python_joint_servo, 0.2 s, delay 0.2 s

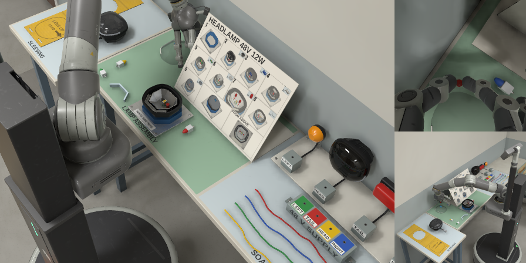R joints -53 58 -40 77 -7 65 157, 678 223 51, 16 -37 -91, -89 -46 3, 7, tips 0 -18 176, 30 107 170, 0 13 178, -30 107 170. Torso joints 734. Camera -305 -864 1322, 43 47 -77, 75 -66 1
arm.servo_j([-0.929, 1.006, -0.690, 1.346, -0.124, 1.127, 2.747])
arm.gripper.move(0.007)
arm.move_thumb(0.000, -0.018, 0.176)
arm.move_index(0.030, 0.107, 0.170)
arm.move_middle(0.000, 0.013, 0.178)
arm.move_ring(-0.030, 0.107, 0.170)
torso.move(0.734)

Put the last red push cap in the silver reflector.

arm.servo_j([-1.082, 0.987, -0.883, 1.358, -0.096, 1.480, 2.887])
arm.gripper.move(0.000)
arm.move_thumb(0.000, -0.012, 0.174)
arm.move_index(0.030, 0.101, 0.173)
arm.move_middle(0.000, 0.004, 0.175)
arm.move_ring(-0.030, 0.101, 0.173)
torso.move(0.733)
